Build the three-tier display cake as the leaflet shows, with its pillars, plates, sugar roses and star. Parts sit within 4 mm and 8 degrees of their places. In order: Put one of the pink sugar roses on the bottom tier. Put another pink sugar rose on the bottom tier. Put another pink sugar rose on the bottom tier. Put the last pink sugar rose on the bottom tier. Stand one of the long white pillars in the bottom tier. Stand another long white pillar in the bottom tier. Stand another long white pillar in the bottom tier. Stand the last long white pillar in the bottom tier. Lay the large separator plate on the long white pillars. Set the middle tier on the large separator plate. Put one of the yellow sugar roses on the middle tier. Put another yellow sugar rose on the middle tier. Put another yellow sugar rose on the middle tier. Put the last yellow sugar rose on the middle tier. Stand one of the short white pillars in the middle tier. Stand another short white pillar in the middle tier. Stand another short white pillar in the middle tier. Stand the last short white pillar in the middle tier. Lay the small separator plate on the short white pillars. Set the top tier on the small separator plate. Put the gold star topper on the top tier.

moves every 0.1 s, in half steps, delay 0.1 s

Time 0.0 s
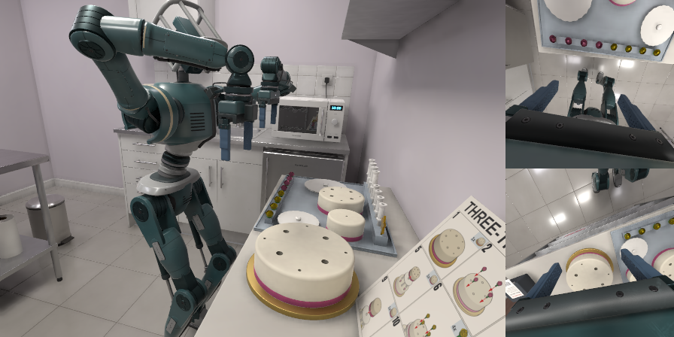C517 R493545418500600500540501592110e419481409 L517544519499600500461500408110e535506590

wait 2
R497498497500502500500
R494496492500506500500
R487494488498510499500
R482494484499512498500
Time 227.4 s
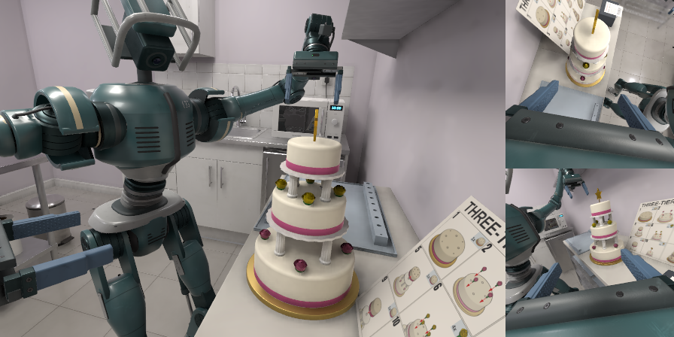C517 R450550329569509572572500431110e354533334 L539514429489586451402500522110e536509518

done
